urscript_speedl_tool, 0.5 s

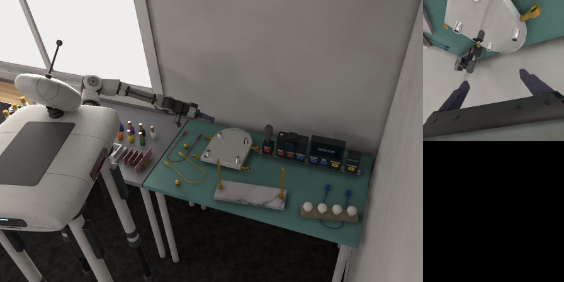R -108 1196 1562, 84 53 12, -39 42 82, 110. Base. Camera 1415, -5 66 75, 100 8 0

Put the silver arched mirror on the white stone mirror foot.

speedl(in_tool([-0.012, 0.022, 0.025, 0.04, 0.05, -0.33]), a=5)
rq_move(0)
set_base([0.000, 0.000, 0.000])
